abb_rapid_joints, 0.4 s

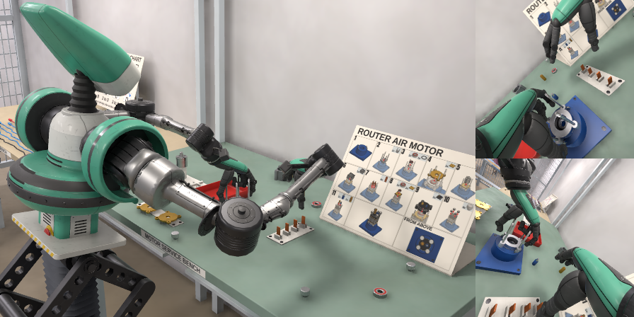R joints 41 67 -22 92 117 -70 -58, 518 -299 119, 13 30 -94, 39 86 33, 96, tips 15 -12 123, 21 106 124, 4 106 125, -13 107 122, -28 104 102. L joints 91 5 -89 102 45 -88 87, 433 -156 78, 1 -4 -100, -98 19 -2, 52, tips 10 1 121, 19 -87 120, 6 -44 66, -12 -107 121, -28 -102 104. Torso joints 229. Base. Camera -524 -1233 722, 62 70 -34, 75 -66 1
T_ROB_R: MoveAbsJ [41.0,66.6,-22.1,91.8,117.0,-70.2,-58.3], vmax, fine, tool0;
T_ROB_R: g_MoveTo 96.0;
T_ROB_R: Set_thumb [15.0,-12.1,123.0];
T_ROB_R: Set_index [21.1,105.7,124.2];
T_ROB_R: Set_middle [4.0,106.4,125.3];
T_ROB_R: Set_ring [-12.5,106.8,121.6];
T_ROB_R: Set_little [-28.1,104.4,102.2];
T_ROB_L: MoveAbsJ [91.2,4.6,-88.8,102.1,45.3,-87.9,87.2], vmax, fine, tool0;
T_ROB_L: g_MoveTo 51.7;
T_ROB_L: Set_thumb [10.1,1.2,121.2];
T_ROB_L: Set_index [19.0,-87.3,120.4];
T_ROB_L: Set_middle [6.3,-43.8,66.1];
T_ROB_L: Set_ring [-12.3,-106.8,121.4];
T_ROB_L: Set_little [-27.8,-101.8,103.5];
Set_torso [229.5];
Set_base [0.0,0.0,0.0];

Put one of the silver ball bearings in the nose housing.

T_ROB_R: MoveAbsJ [41.0,66.5,-22.2,91.6,116.9,-70.2,-58.5], vmax, fine, tool0;
T_ROB_R: Set_thumb [14.9,-12.0,123.1];
T_ROB_R: Set_index [21.1,105.6,124.3];
T_ROB_R: Set_middle [3.9,106.3,125.3];
T_ROB_R: Set_ring [-12.6,106.7,121.6];
T_ROB_R: Set_little [-28.2,104.3,102.2];
T_ROB_L: MoveAbsJ [95.0,4.1,-83.9,102.1,49.8,-91.6,84.8], vmax, fine, tool0;
T_ROB_L: g_MoveTo 48.2;
T_ROB_L: Set_thumb [11.6,-1.9,123.3];
T_ROB_L: Set_index [20.0,-85.2,123.4];
T_ROB_L: Set_middle [6.3,-43.8,66.6];
T_ROB_L: Set_little [-27.8,-104.8,102.5];
Set_torso [230.6];
Set_base [0.1,0.0,0.0];
